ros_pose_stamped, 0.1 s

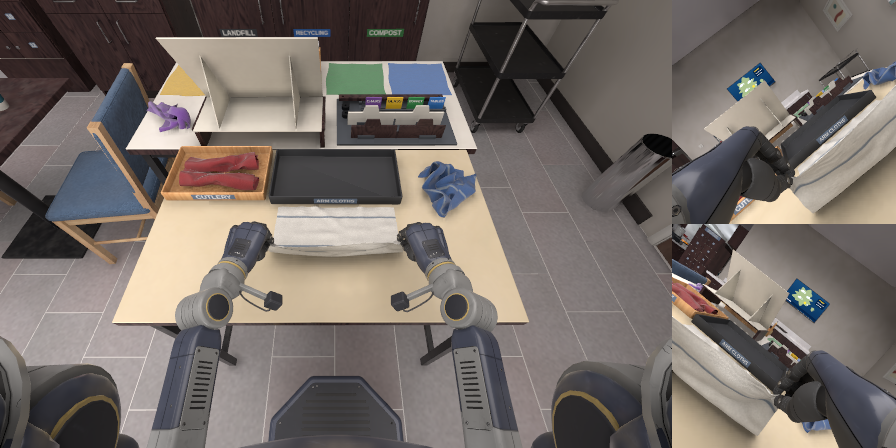R 450 -160 118, 54 12 -84, 82 17 55, 0, tips 15 42 124, 22 53 126, 4 45 124, -13 47 122, -27 49 110. L 450 158 120, 54 -11 -84, -82 18 -55, 0, tips 12 -40 124, 20 -45 124, 4 -48 126, -13 -47 122, -27 -49 110. Base. Head 0 56. Camera 102 0 707, 56 0 -83, 0 -100 0
right_pose: {position: {x: 0.4496, y: -0.1598, z: 0.1184}, orientation: {x: 0.604, y: 0.744, z: 0.224, w: 0.178}}
right_gripper: {position: 0.0000}
right_thumb: {thumb_x: 0.0152, thumb_y: 0.0423, thumb_z: 0.1241}
right_index: {index_x: 0.0221, index_y: 0.0529, index_z: 0.1261}
right_middle: {middle_x: 0.0039, middle_y: 0.0453, middle_z: 0.1240}
right_ring: {ring_x: -0.0126, ring_y: 0.0470, ring_z: 0.1219}
right_little: {little_x: -0.0272, little_y: 0.0486, little_z: 0.1095}
left_pose: {position: {x: 0.4504, y: 0.1577, z: 0.1198}, orientation: {x: -0.603, y: 0.745, z: -0.220, w: 0.181}}
left_gripper: {position: 0.0000}
left_thumb: {thumb_x: 0.0122, thumb_y: -0.0396, thumb_z: 0.1241}
left_index: {index_x: 0.0204, index_y: -0.0454, index_z: 0.1239}
left_middle: {middle_x: 0.0045, middle_y: -0.0481, middle_z: 0.1264}
left_ring: {ring_x: -0.0127, ring_y: -0.0466, ring_z: 0.1217}
left_little: {little_x: -0.0270, little_y: -0.0491, little_z: 0.1096}
base: {forward: 0.0000, left: 0.0000, turn_left: 0.000}
head: {pan: 0.000, tilt: 0.979}

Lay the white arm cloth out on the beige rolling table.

right_pose: {position: {x: 0.4265, y: -0.1589, z: 0.0992}, orientation: {x: 0.604, y: 0.743, z: 0.225, w: 0.179}}
right_thumb: {thumb_x: 0.0172, thumb_y: 0.0592, thumb_z: 0.1173}
right_index: {index_x: 0.0204, index_y: 0.0421, index_z: 0.1216}
right_middle: {middle_x: 0.0046, middle_y: 0.0432, middle_z: 0.1232}
right_little: {little_x: -0.0276, little_y: 0.0490, little_z: 0.1095}
left_pose: {position: {x: 0.4274, y: 0.1578, z: 0.1004}, orientation: {x: -0.604, y: 0.743, z: -0.225, w: 0.181}}
left_gripper: {position: 0.0002}
left_thumb: {thumb_x: 0.0173, thumb_y: -0.0570, thumb_z: 0.1174}
left_index: {index_x: 0.0196, index_y: -0.0385, index_z: 0.1211}
left_middle: {middle_x: 0.0045, middle_y: -0.0422, middle_z: 0.1233}
left_ring: {ring_x: -0.0127, ring_y: -0.0473, ring_z: 0.1216}
left_little: {little_x: -0.0275, little_y: -0.0495, little_z: 0.1096}
base: {forward: 0.0000, left: 0.0002, turn_left: 0.000}
